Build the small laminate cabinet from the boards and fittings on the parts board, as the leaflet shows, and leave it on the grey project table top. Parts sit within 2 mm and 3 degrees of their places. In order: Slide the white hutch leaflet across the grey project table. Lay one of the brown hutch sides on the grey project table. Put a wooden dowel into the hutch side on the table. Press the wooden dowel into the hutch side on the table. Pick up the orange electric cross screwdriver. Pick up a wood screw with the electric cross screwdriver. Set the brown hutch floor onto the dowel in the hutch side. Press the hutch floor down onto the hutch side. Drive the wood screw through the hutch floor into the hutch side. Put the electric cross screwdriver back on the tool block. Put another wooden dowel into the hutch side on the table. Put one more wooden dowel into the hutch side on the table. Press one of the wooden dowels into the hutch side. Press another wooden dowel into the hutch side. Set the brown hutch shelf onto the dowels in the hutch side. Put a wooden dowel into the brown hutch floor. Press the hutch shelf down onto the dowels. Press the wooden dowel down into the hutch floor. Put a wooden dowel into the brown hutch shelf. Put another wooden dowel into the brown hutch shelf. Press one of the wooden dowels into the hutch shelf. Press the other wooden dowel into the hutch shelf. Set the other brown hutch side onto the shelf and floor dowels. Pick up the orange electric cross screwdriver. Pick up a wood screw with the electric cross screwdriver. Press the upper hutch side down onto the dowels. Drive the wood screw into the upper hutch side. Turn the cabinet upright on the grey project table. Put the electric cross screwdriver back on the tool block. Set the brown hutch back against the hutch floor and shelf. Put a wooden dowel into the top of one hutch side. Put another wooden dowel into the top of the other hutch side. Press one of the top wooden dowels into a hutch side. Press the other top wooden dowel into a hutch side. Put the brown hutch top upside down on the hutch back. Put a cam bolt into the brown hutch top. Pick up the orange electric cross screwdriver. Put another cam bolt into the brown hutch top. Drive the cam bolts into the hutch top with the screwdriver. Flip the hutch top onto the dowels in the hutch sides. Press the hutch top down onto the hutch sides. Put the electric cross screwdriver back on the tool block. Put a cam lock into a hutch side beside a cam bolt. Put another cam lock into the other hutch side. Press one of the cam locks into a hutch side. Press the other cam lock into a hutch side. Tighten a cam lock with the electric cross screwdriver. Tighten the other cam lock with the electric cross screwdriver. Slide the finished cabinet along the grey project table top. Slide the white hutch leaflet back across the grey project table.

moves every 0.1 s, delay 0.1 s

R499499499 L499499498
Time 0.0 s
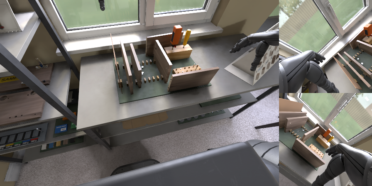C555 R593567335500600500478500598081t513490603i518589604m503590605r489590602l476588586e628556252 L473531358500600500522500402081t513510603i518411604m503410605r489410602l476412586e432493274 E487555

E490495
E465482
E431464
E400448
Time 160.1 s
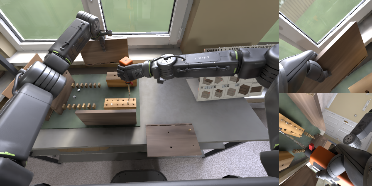C553 R484589350442533574424509436025t513511605i517555606m504543600r489541596l477548590e590545304 L452594403500600500507500400009t514470604i518448606m502448605r490447602l476446592e432562307 E498552

hold
hold
R521498499 L507489494504505504500
R541498500 L515479491508510509500
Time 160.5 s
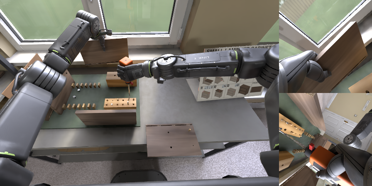C553 R484589350442533574424509436025t513511605i517555606m504543600r489541596l477548590e590545304 L452594403500600500507500400009t514470604i518448606m502448605r490447602l476446592e432561307 E498552

R558498500 L522472488512513512500
R563499500 L525469487513515514500
R563499500 L524470487513515514500
R563499502 L523470488512515514500
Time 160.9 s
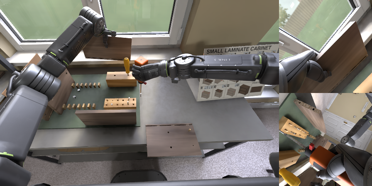C553 R502589350442533574424509436025t513511605i517555606m504543600r489541596l477548590e602545297 L458585400487598514492513401009t514470604i518448606m502448605r490447602l476446592e427563306 E498552

R562499502 L522471488512515513500
R563499502 L523471488512515513500
R563499501 L522471488512515514500
R563499501 L522471488512515514500
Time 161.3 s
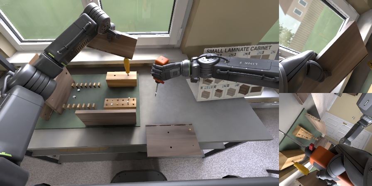C553 R522589351442533574424509436025t513511605i517555606m504543600r489541596l477548590e613546285 L465576397476592531472524407009t514470604i518448606m502448605r490447602l476446592e424562305 E498552

R562499501 L522471488513514514500e496490500
R559499501 L522471488513514513500
R542499500 L521471487513514513500
R523499499 L520472488512515513500
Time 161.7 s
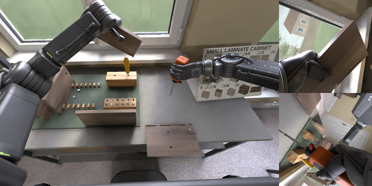C553 R542589352442533574424509436025t513511605i517555606m504543600r489541596l477548590e620547275 L472567395468582548453531417009t514470604i518448606m502448605r490447602l476446592e422560305 E498552

L518474489511514512500
L515477491509512511500
L512482492507509508500
L508486494506506506500
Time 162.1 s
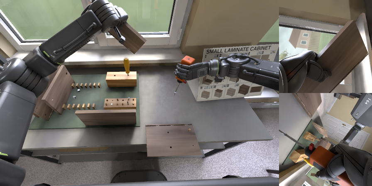C553 R546589352442533574424509436025t513511605i517555606m504543600r489541596l477548590e622548272 L478559392466570562437532429009t515470604i518448606m502448605r490447602l475446592e421557305 E498552

L505491495
L502495497502502502500
hold
L499498498
